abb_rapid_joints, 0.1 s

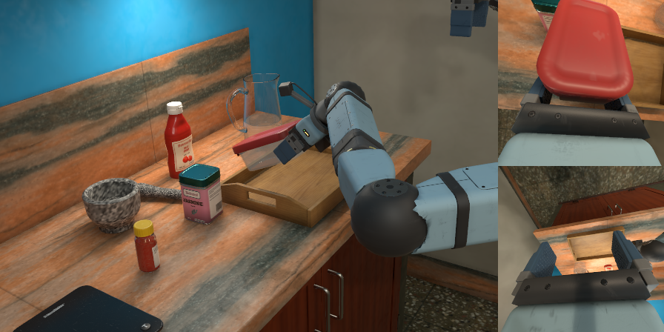R joints 107 12 -67 99 -67 112 -85, 432 12 418, 0 0 -100, 0 100 0, 94. L joints 84 44 -82 103 48 -71 -117, 714 235 182, 71 -1 -70, -1 -100 0, 78. Torso joints 204. Camera 128 1176 647, 55 -73 -41, -81 -58 -6
T_ROB_R: MoveAbsJ [107.5,12.1,-67.0,98.6,-67.5,112.4,-85.4], vmax, fine, tool0;
T_ROB_R: g_MoveTo 94.0;
T_ROB_L: MoveAbsJ [84.4,44.3,-82.1,102.8,47.7,-71.3,-117.2], vmax, fine, tool0;
T_ROB_L: g_MoveTo 78.0;
Set_torso [203.8];

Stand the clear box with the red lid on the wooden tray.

T_ROB_L: MoveAbsJ [84.3,38.9,-82.4,100.1,45.9,-72.8,-114.9], vmax, fine, tool0;
T_ROB_L: g_MoveTo 62.0;
